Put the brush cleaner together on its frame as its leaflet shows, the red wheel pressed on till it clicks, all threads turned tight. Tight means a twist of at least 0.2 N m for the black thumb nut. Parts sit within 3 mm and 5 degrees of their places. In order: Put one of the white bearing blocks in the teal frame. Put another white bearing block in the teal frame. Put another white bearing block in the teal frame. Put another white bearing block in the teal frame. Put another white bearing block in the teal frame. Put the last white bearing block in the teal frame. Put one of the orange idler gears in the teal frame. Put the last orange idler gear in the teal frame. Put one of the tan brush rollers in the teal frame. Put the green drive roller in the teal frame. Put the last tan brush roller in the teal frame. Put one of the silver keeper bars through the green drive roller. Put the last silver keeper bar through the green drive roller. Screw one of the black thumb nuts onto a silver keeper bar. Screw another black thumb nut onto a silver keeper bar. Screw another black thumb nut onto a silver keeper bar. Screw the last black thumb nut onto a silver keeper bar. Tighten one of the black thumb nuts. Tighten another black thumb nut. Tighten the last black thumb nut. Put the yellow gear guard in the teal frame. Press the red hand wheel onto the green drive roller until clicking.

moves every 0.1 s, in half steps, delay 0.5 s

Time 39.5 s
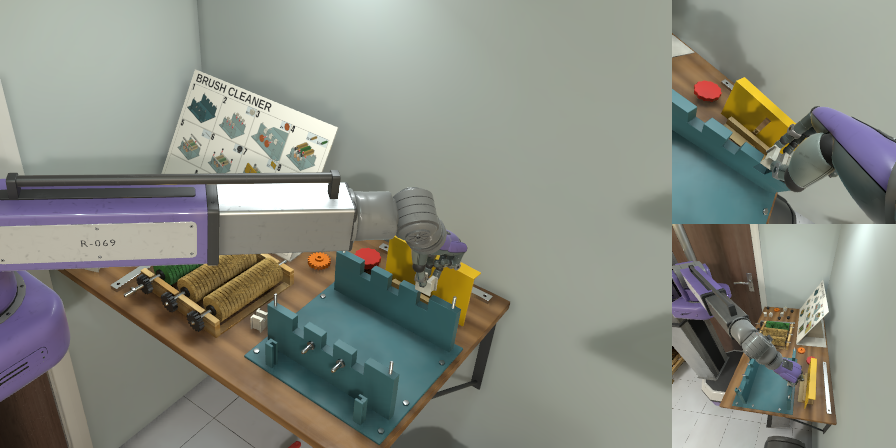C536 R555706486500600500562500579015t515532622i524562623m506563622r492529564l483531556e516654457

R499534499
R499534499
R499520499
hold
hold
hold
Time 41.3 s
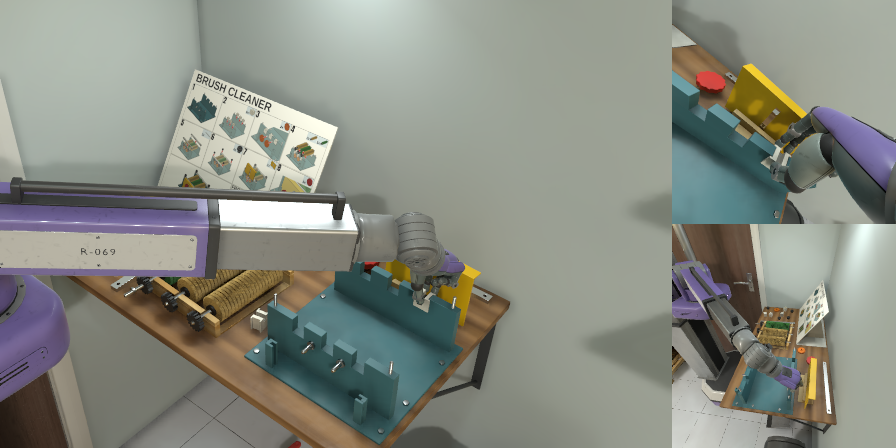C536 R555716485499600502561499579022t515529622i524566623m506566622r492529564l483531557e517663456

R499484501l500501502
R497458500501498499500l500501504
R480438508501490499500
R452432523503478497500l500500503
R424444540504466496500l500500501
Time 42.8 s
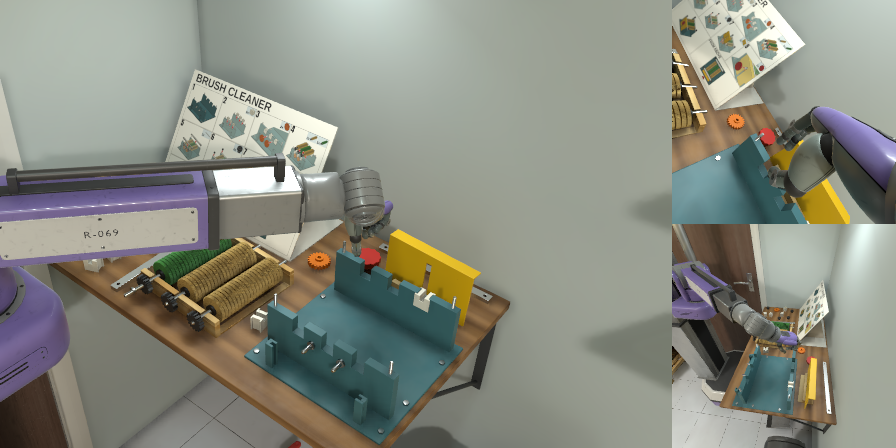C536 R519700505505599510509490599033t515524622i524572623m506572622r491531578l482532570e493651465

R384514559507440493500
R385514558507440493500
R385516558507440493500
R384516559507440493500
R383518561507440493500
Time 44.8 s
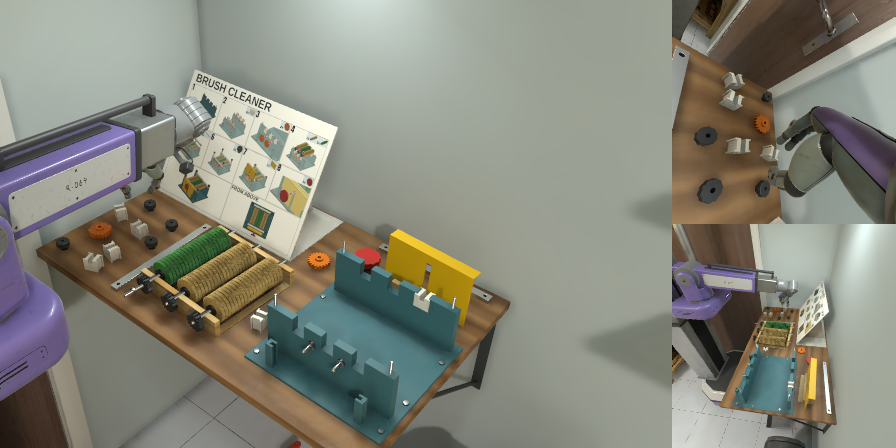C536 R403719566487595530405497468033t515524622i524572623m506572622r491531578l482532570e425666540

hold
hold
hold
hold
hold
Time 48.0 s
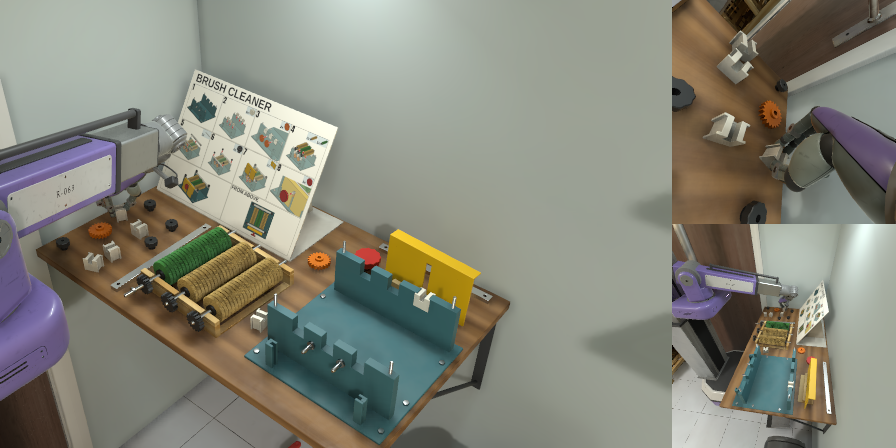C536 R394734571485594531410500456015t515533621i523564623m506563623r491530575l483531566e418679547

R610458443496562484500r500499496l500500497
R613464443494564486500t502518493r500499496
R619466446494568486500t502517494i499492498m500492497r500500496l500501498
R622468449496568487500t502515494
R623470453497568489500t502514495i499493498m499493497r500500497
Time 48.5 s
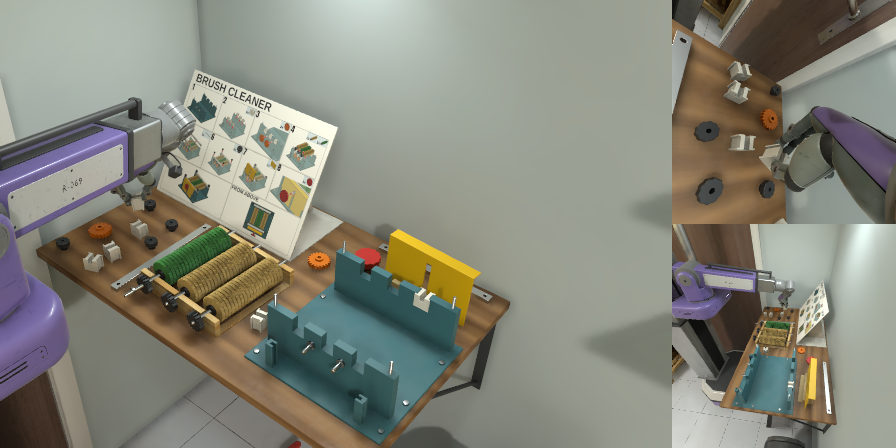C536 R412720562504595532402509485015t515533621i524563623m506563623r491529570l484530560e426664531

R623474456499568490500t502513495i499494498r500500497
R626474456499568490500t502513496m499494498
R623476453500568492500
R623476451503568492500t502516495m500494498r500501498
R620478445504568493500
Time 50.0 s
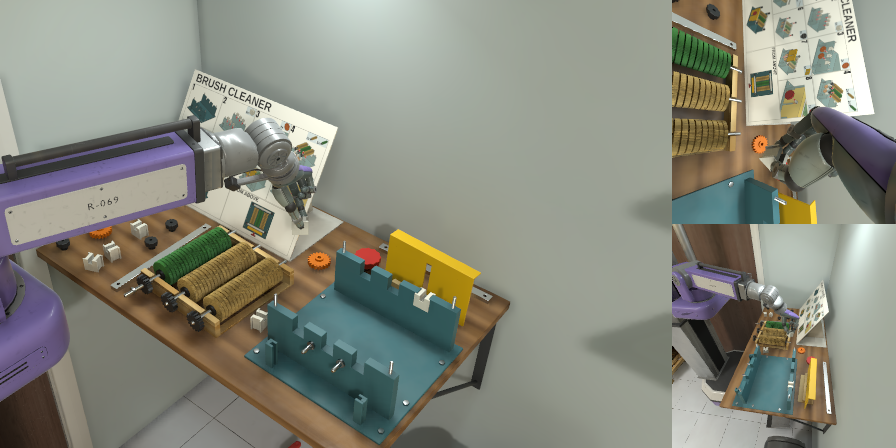C536 R502701517536592484505515599016t515532622i523563623m506563623r492529565l483531556e465648485

R606518448510538496500t502515495
R576534463507528499500
R545536477504518499500i499493498
R518522490t502514495
hold
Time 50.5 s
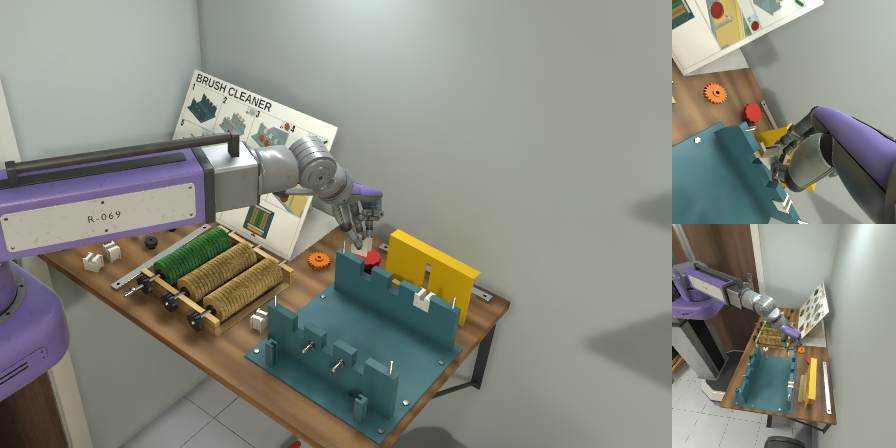C536 R531700501529593480550503587016t515532622i523563623m506563623r492529564l483531556e483650475

Rt502515495m499493497
Rt502517493i499491498m499491496
Rt502518493
Ri499490498
R499498501t502518493
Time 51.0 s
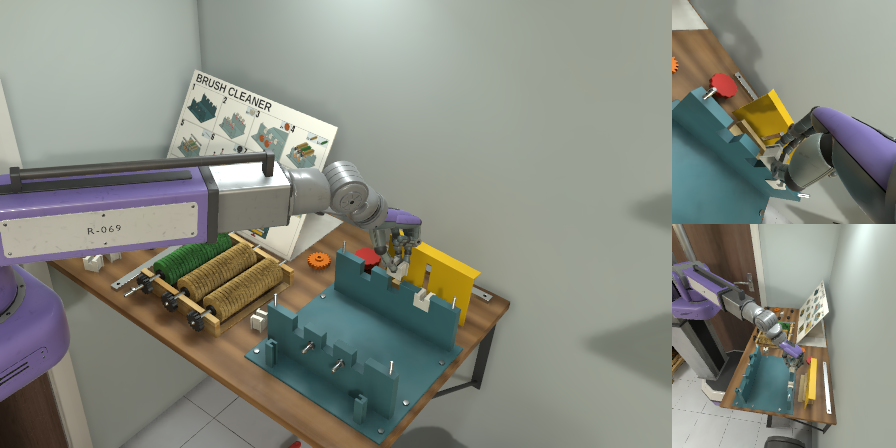C536 R542706495527594479562500579016t515533622i523564623m506563623r492529564l483531556e491655473

hold
hold
Rt501516494i499491498m500492497
Rt501515495i499492498m500493497
Rt501514495
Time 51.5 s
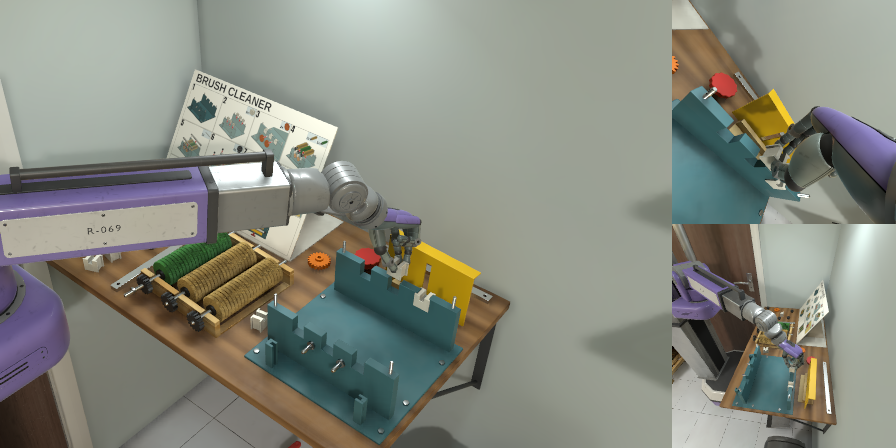C536 R542706496527594479561500579015t515533621i524564623m506563623r492529564l483531556e491655473

R499500499t501513495i499493498
R499506499500496500500t502515495i499492498
R499512499503494500500t502516494m500492497
R499518499503494500500t502518493i498491498m499491497
R499522496501494499500t502519493i498490498
R500526497
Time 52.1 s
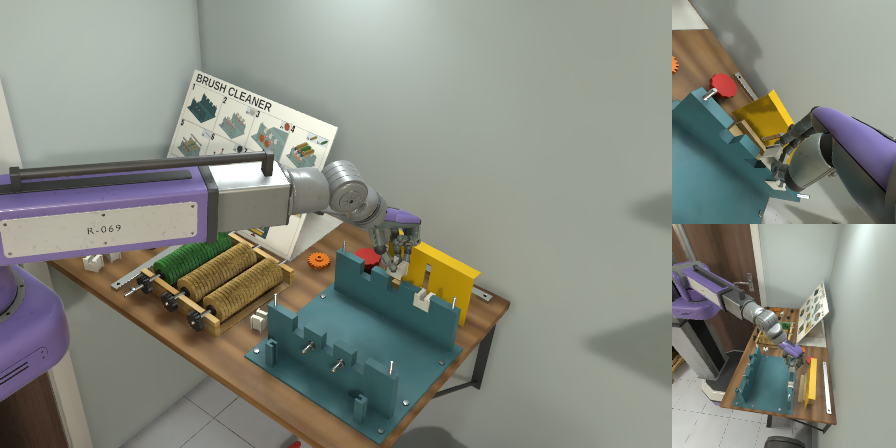C536 R542706496527594479561500579015t515533622i524563623m506563623r492529564l483531556e491655473

R499528499t502517493
R499528499t502516494i499492498m500492497
R499528499t502514495i499493498m500493497
R499516499t502513496m500494498
hold
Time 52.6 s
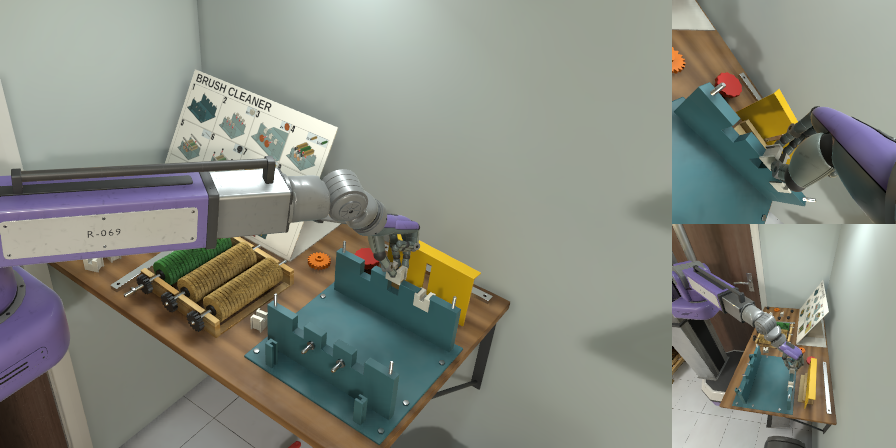C536 R542710495528594481558499582015t515533621i524564623m506563623r492529564l483531556e491660471

Rt502515495i499492498m500493497
Rt502516494i499491498
Rm500492496
Rt501508497i500495499m500496498r500500499
Rt500499500i499500500m500500501r500500501l501500500
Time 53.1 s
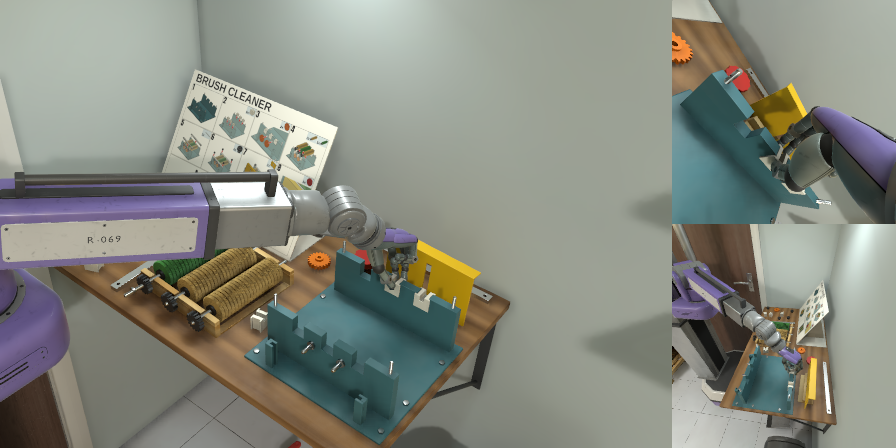C536 R542716495529594481558499582015t515533622i523564623m506563623r492529564l483531556e491664471

R500500500i500501500r499500500l499500500
Rt500499500m500501500r500500499l499500500
Rt500499500i500501500r500500499l500500501
Rt500499500i500501500m500502499l501500500
Rt500495500i500505500m500505500r500500501l501500501
Rt501491500i500507500m500507500r500500505l500500506
Rt501493500i500505500m500505500r499501509l500500509
Rt501497500i500502500l500501510
Rr500502506l500501505
Rr500501503l499501504
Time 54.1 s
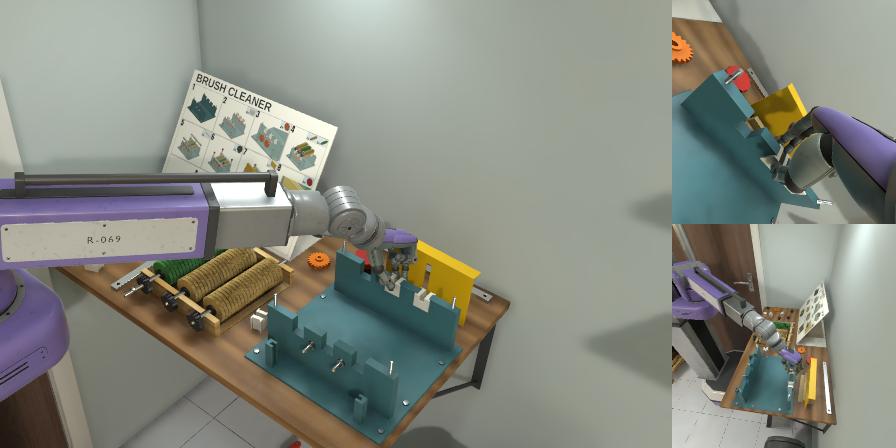C536 R542716495528594481558499582022t514529622i524567623m506567623r492529565l483531556e491664471

R499484499r500501503
R499460499l500501504
R484442513501500501500
R462438538503502503500
R436448564503502506500
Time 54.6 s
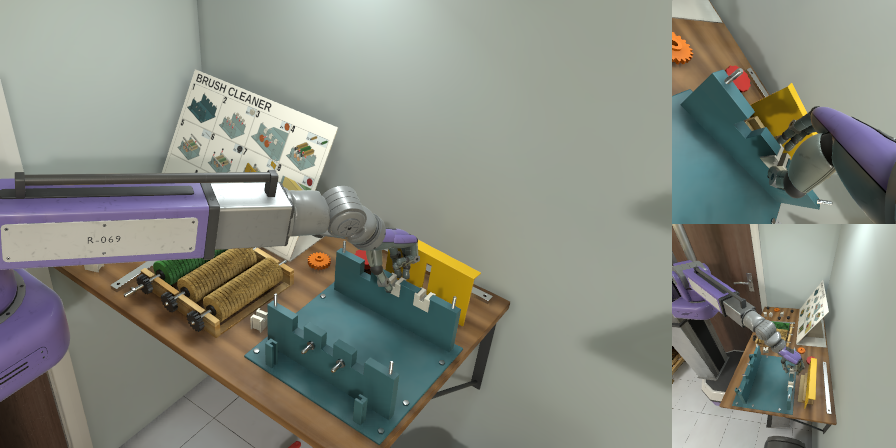C536 R542716495529594481558499582033t515523622i524572623m506572623r492531576l482532567e491664471

R421460579503502506500l500500501
R412468585504502507500
R412476585506502506500
R421482576506500506500
R438486562
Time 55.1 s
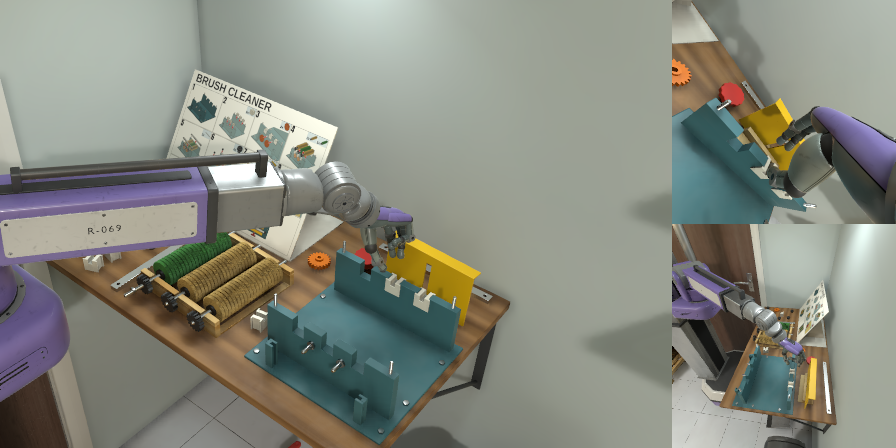C536 R535704502527595482558499581033t515523622i524572623m506572623r491531578l482532570e486654476

R458490542501500504500
hold
R494498503
hold
hold
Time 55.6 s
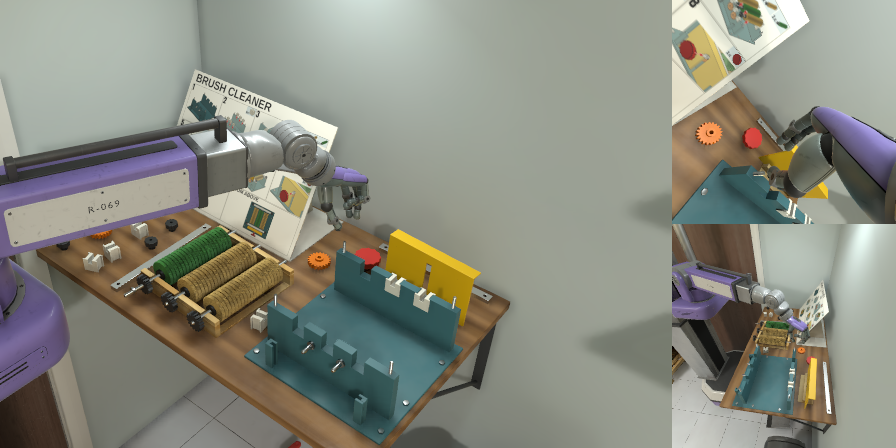C536 R515699522523596485559498580033t515523622i524572623m506572623r491531578l482532570e470649491

hold
B493498500
B482494500
B470489500
B459485500
B450481501
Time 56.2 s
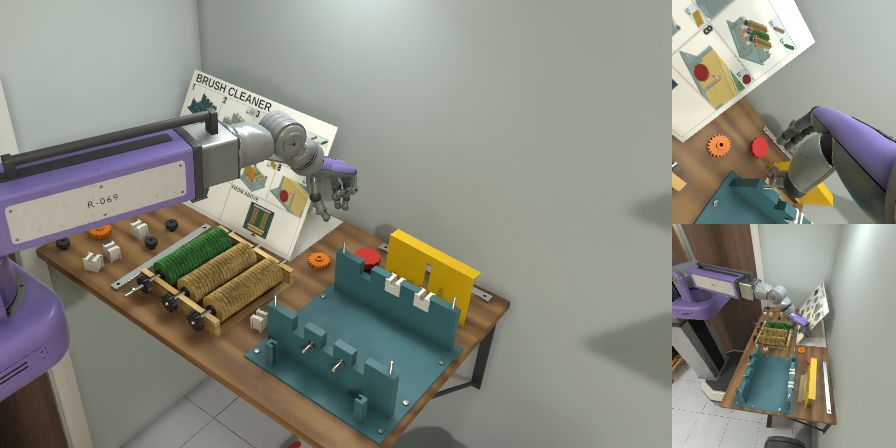C536 R513698525521597485560499580033t515523622i524572623m506572623r491531578l482532570e468648493

B444479501
B441479501
B441479500
R500500500 B443479500
B449481500
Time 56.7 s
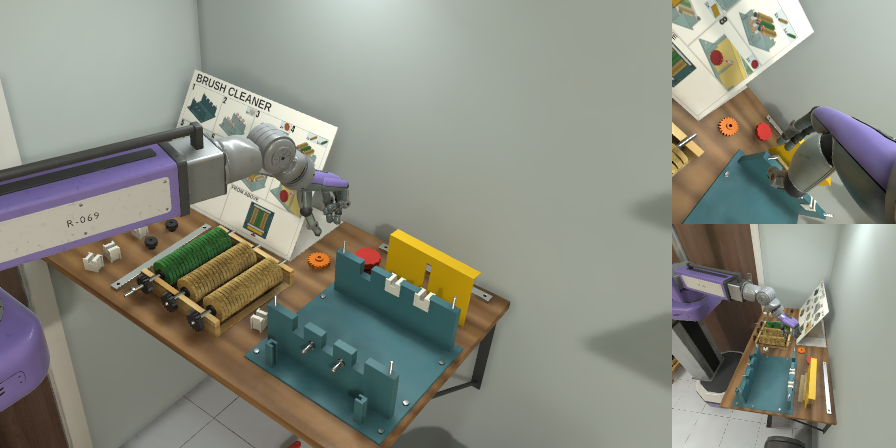C536 R507698507521597485559499580033t515523622i524572623m506572623r491531578l482532570e462648475

B458485501
B468489501
B480493500
hold
hold
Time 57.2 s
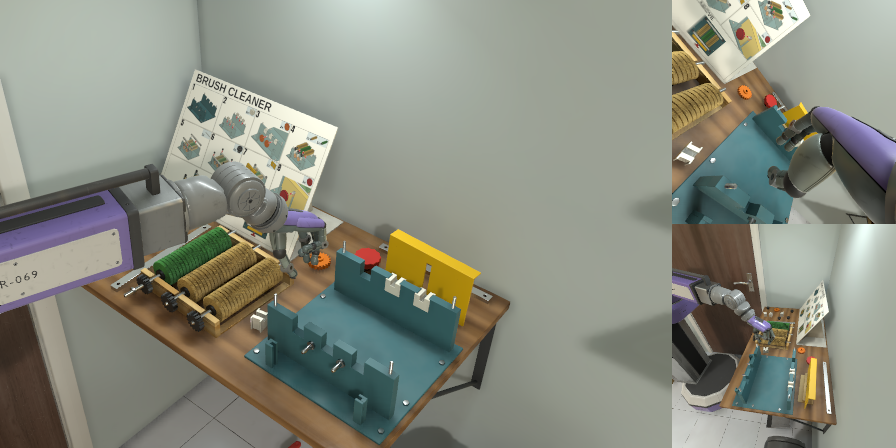C536 R497698476521597486559499581033t515523622i524572623m506572623r491531578l482532570e452648445

hold
hold
hold
R480502517501500501500
R459508541
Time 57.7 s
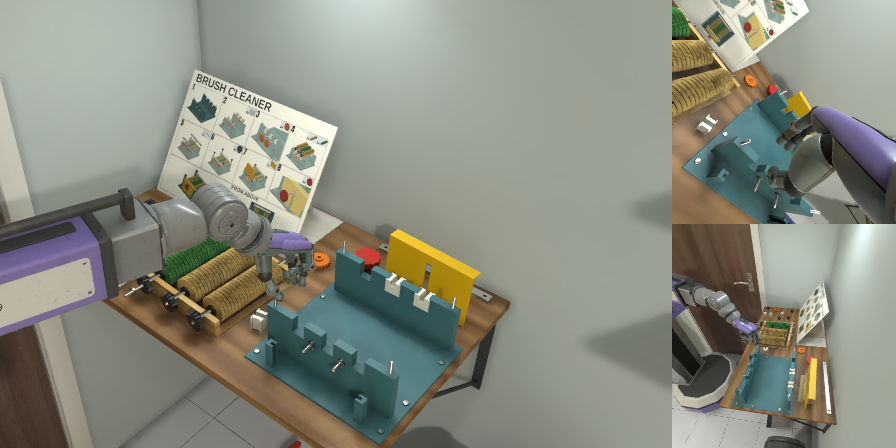C536 R494698468521597485559499581033t515523622i524572623m506572623r491531578l482532570e449648436

R436512564503502503500
R425514578504502504500
R417516586504502507500
R414518589504502507500
R412518588504502507500
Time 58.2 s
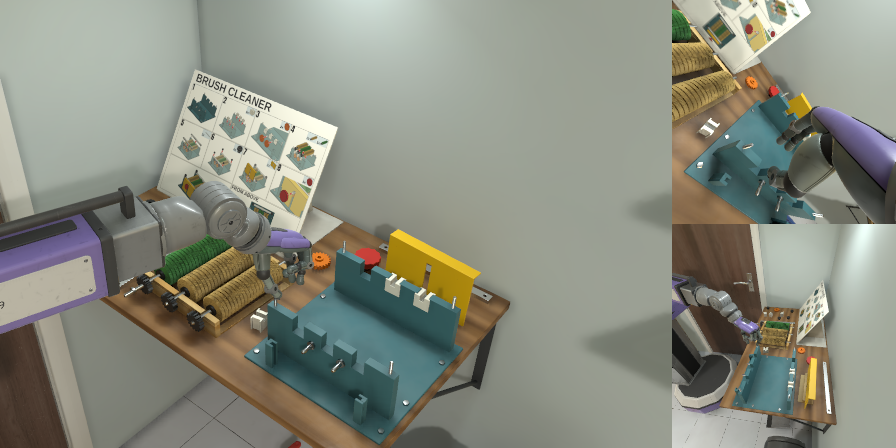C536 R490699472521597486559499581033t515523622i524572623m506572623r491531578l482532570e446649439

R412518588507502507500
R412518588507502507500
R415518588506502508500
R415518588506502508500
R414520589507502507500
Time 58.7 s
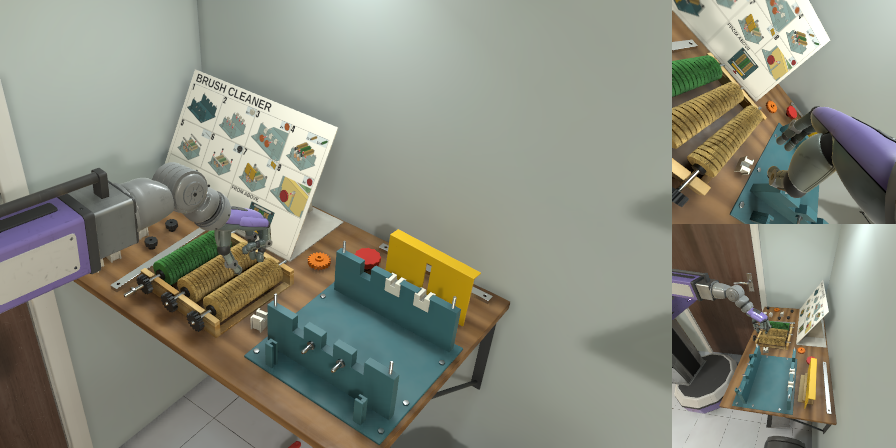C536 R470704493516598488561500579033t515523622i524572623m506572623r491531578l482532570e431652456

R412522588507500507500
R412522588506500508500
R414520586506502508500
R415522588506502508500
R415524588507502507500
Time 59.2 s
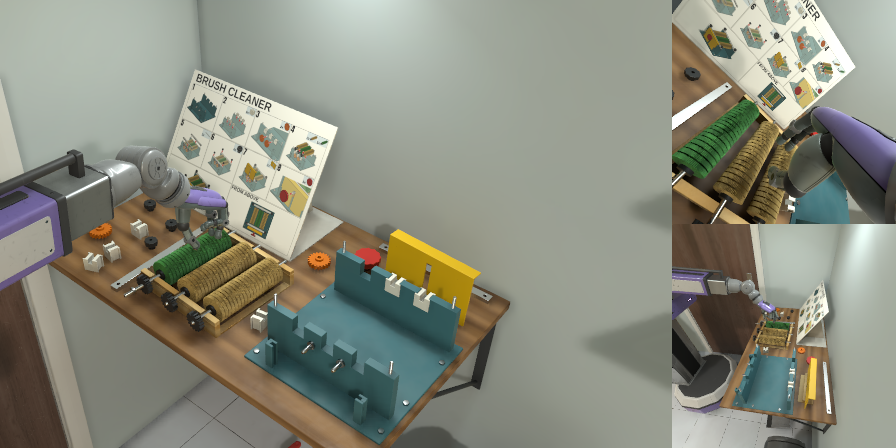C536 R448709516510599492563499578033t515523622i524572623m506572623r491531578l482532570e416656474

R417526586506502506500
R417528583506502506500
R421532579504502507500
R441538559
R465540535503500503500
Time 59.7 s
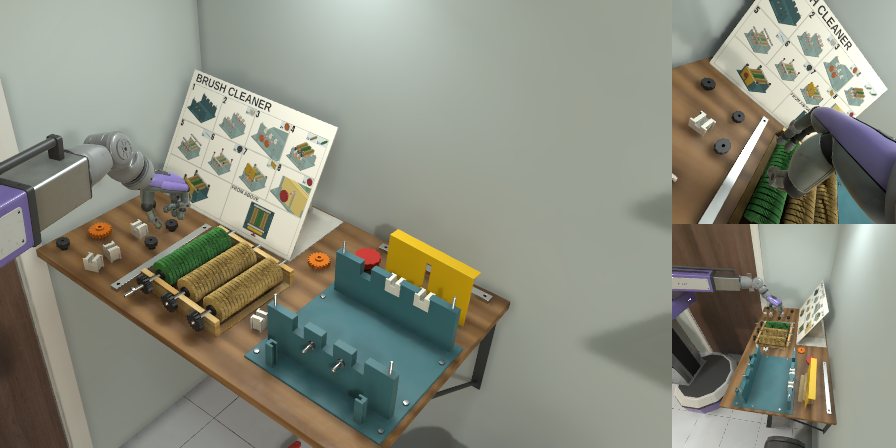C536 R426715539504600496564500577033t515523622i524572623m506572623r491531578l482532570e401661493

R484528516
hold
hold
hold
R500498497
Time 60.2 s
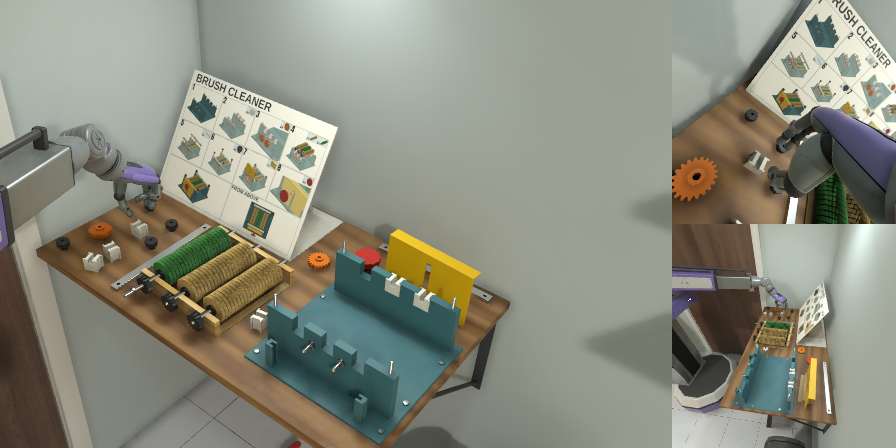C536 R409725557501600499565501576033t515523622i524572623m506572623r491531578l482532570e389669509

hold
R501496496
R501496496
hold
R500498497
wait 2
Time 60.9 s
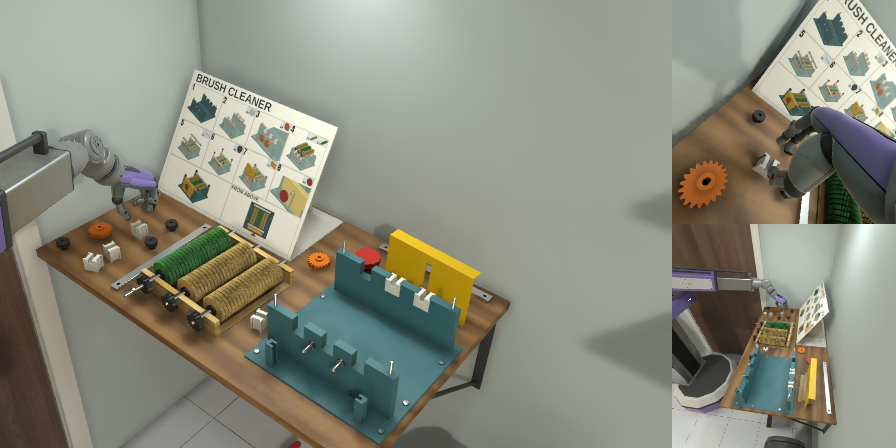C536 R408726557500600499565500576033t515523622i524572623m506572623r491531578l482532570e388671509

R500514497501498501500
R500532494
R500542494501498501500
R500538497
R500524497
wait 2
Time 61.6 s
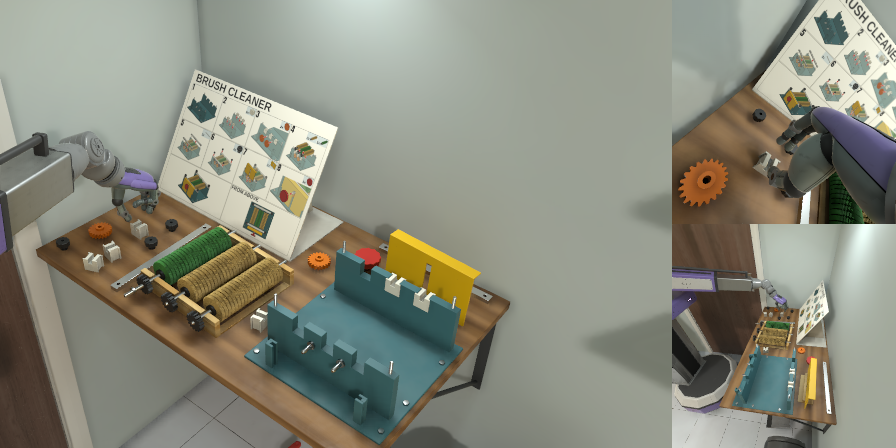C536 R408729557500600500564500576033t515523622i524572623m506572623r491531578l482532570e388673509

hold
hold
Rt500501501i500498500m500498500
Rt500504500i500494500m500494500
Rt500508500
Rt500505500i500494500m500494500
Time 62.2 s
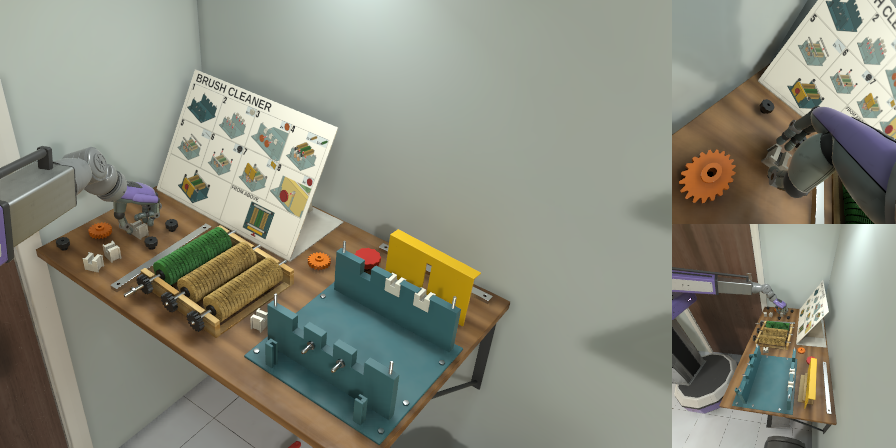C536 R408735557499600500564500577033t515523622i524572623m506572623r491531578l482532570e389678508

Rt500504500i500494500m500495500
Rt500504500m500496500
Rt500501500i500499500m500499500
Rt501509497i499496499m500496498r500500498l501500499
Rt501516494i499492498m500492496r500499496l501499496
Rt502520492i498490497m500490495l502499496
R501494499i499490497r500499496l502499496
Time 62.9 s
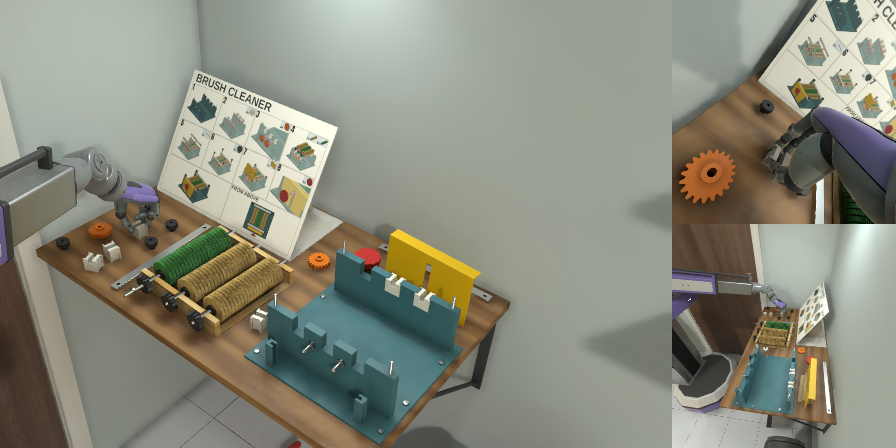C536 R408735557499600500564500577019t515529622i524563623m506563623r491531578l482532570e389678508

R510474496t502519492i498489497m499490496r500499496l502500496
R523452489t502519493r500499496l501499496
R554440475r500499496l501499496
R583442462r500499496l500499496
R605444455
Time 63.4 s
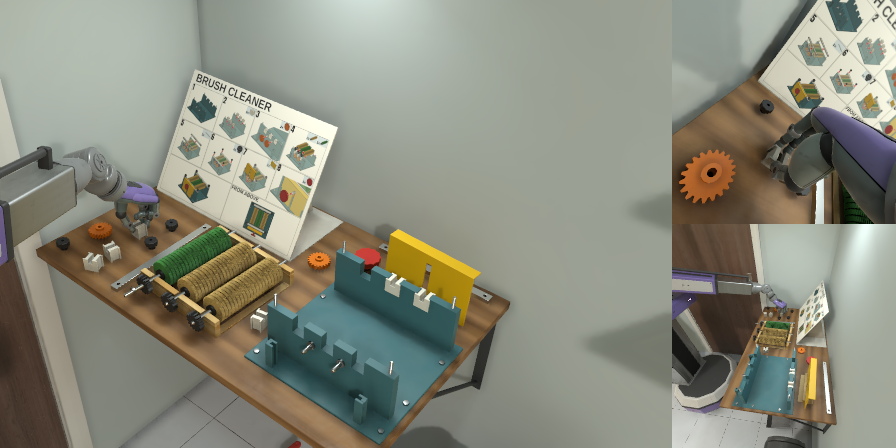C536 R408735557499600500564500577015t515532621i523562623m507562622r492530575l483531566e389678508

R613448452500498500500r500499496l500500498
R617450451r500499496l500501498
R617454451
R615456451r500500497
R616458449
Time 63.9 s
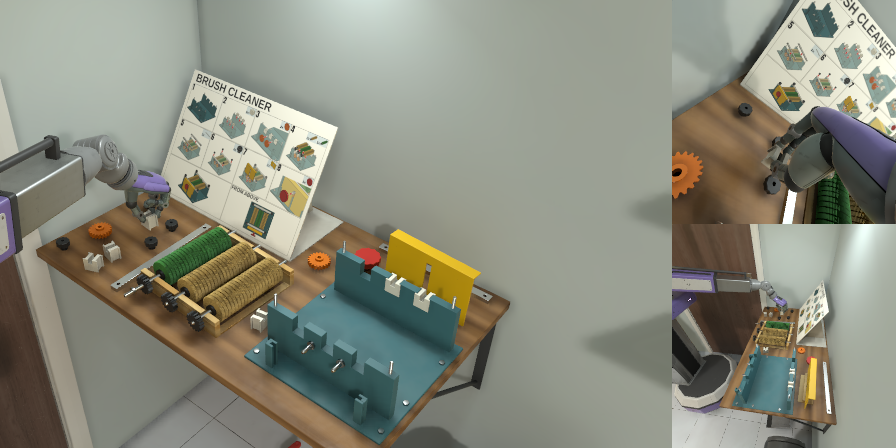C536 R420723551499600500564500577014t515532621i523562623m506561622r492529570l484530560e401667502

R619458449
R622460449500498497500r500501497
R619464449
R617466448
R619468449500500500500
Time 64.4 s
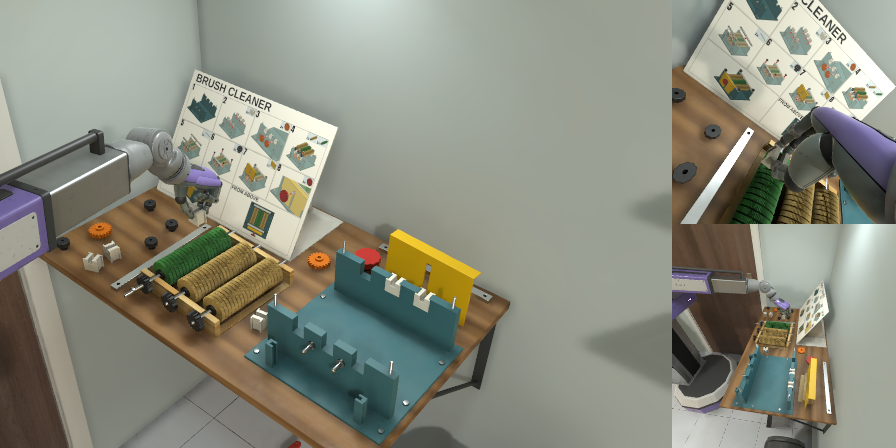C536 R449712539499600500563500577014t515532621i523562623m506561622r492528566l483531557e426658492

R622468449
R620472448
R622476446
R620480448
R620488448500498497500
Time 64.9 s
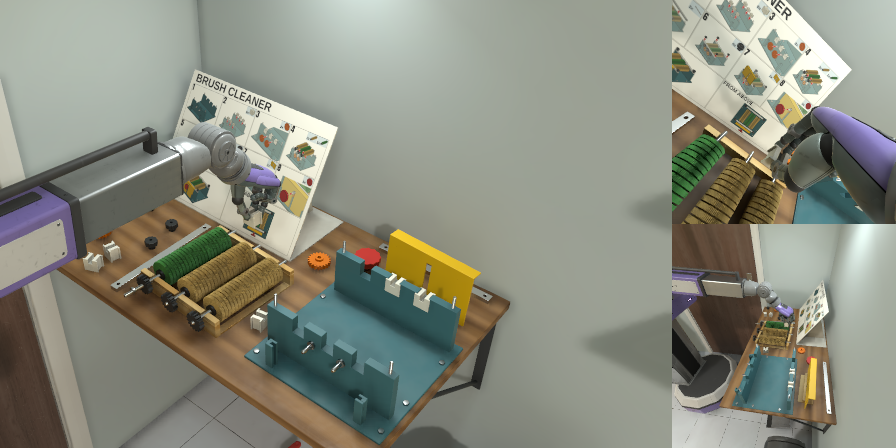C536 R479703527500600500562500578014t515532621i523562623m506561622r492529564l483531557e452650482

R616502449
R610518452
R581540465
R544552479
R514538492
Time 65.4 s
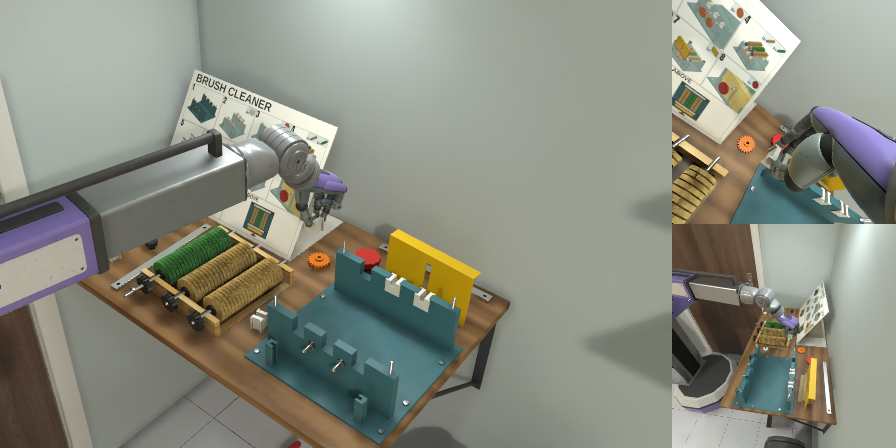C536 R510697514499600500562500578014t515532621i523562623m506561622r492529564l483531557e479646472

R504514496
hold
Rt501519493m500491497
hold
hold
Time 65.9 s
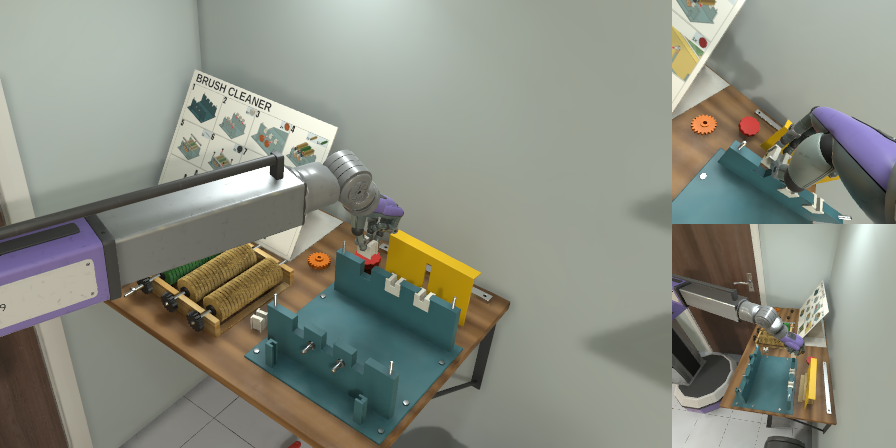C536 R530705506500600500561500579014t515532621i523562623m506561622r492529564l483531557e496654467

hold
Rt501517493i499490498
R497496500
hold
Rt501515495i499492498m499492497
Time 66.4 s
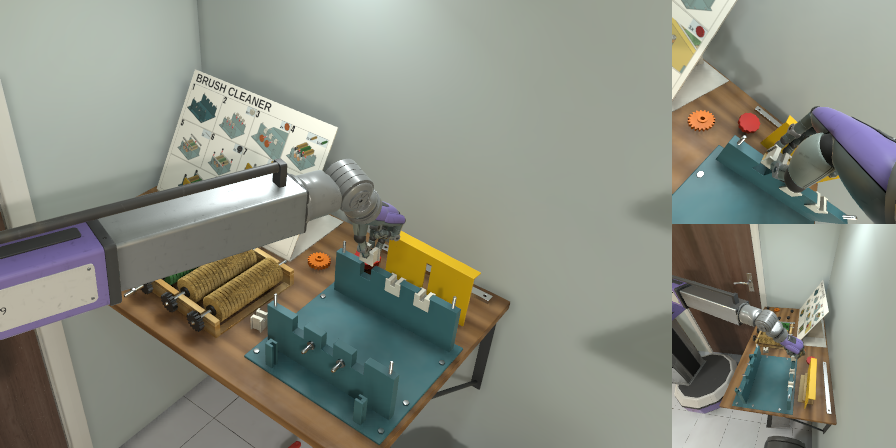C536 R531706506500600500562500579014t515532621i523562623m506562623r492529564l483531557e496654467

Rt502514495i500494498m499494497
Rt502513496
R499504496t502512496i500495499m500495498
R500514494500500503500
R500524494t501512496i499496499
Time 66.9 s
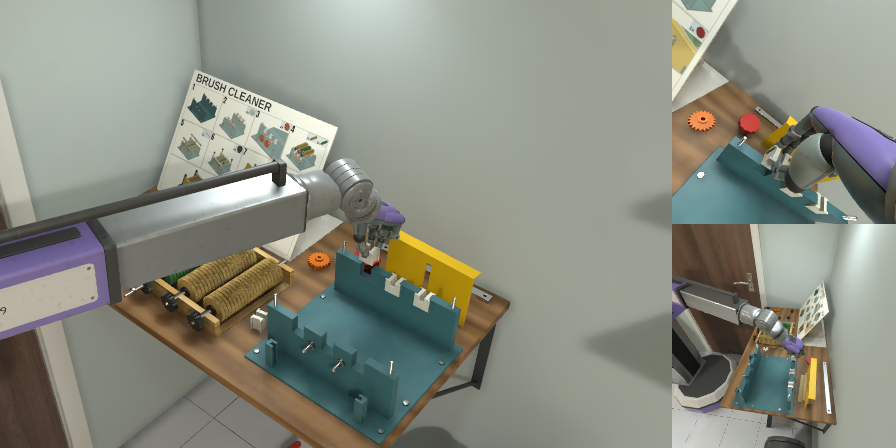C536 R530706506500600500562500579015t514532621i523561623m506561623r492529564l483531557e495654467

R500530497
R499534499
R499534499
R499526499
Rt502513496i499494499
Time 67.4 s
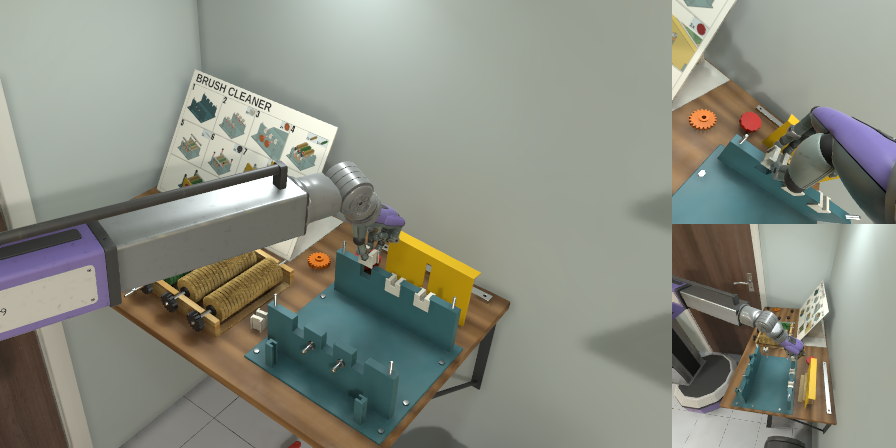C536 R530709505499600500562501579015t515531622i524561623m506562623r492529564l483531557e496657467

hold
R499500499m500493497
Rt503514495
Rt502510497i499495499m500495498
Rt501504499i500498500m500498500r500500499
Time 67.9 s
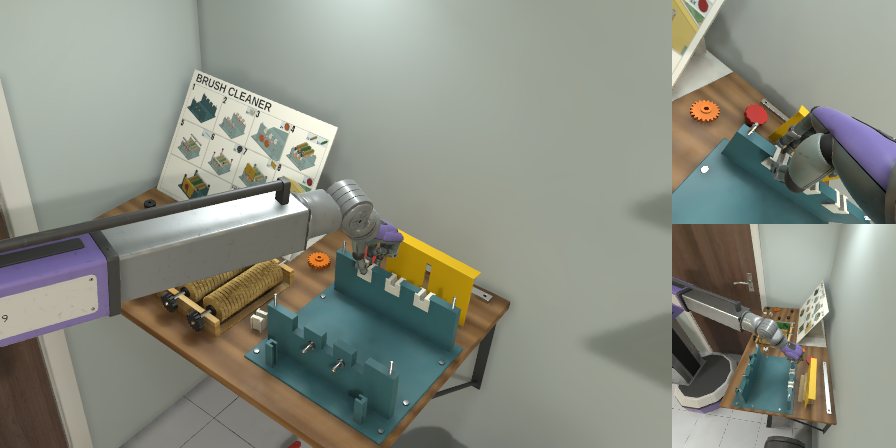C536 R530716505499600500562501579015t515531621i524562623m506562623r492529564l483531557e496663467

Rt500499500i500501500m500501500r500501500l501500500
Rr499500500l500500499
Rt500499500i500501500m500501500r500500499l499500500
Rt500499500i500501500m500501500r500500499l500500501
Rt500497500i500503500m499503500l500500501
Rt500493500i500508500m499508500r500500503l501500504
R500498497t501492500m500507500r499501507l500501505
Rt501496500r499500505l500500506
Rt501500500r500500503l500501509
Rr500501503l500500505
R499492499r500501503
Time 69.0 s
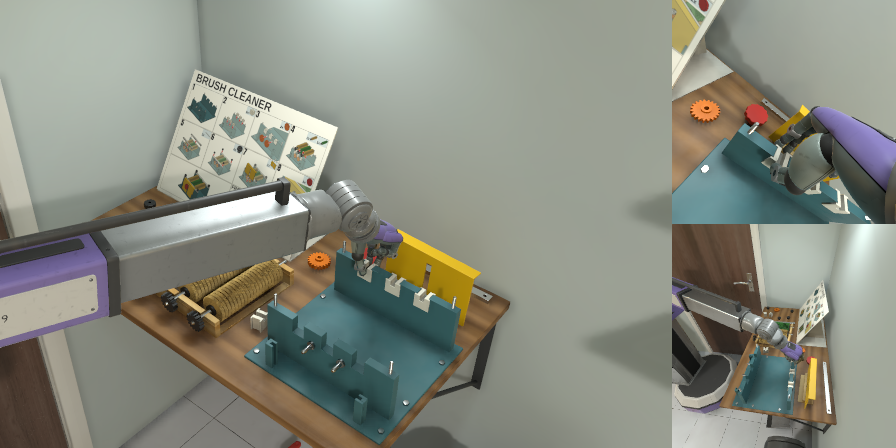C536 R530716505499600500562501579025t514526622i524566623m506567623r492529565l483531557e496663467

R499472499r500501503l500501502
R499448501501504501500r500501503l500501502
R496432513500520500500r499501503l500501502
R486430523500538500500r499501503l500501502
R448448510499554499500l500500503
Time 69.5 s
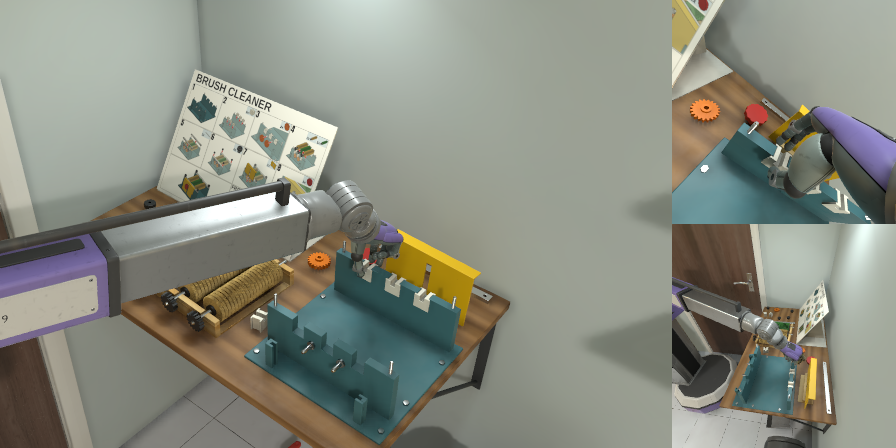C536 R530716505499600500562501579033t515523622i524571623m506571623r492530573l482531566e496663467

R411474487499562499500r500500501
R391498470499566499500
R394514465499566499500
R398526460499568499500
R402532459497568500500
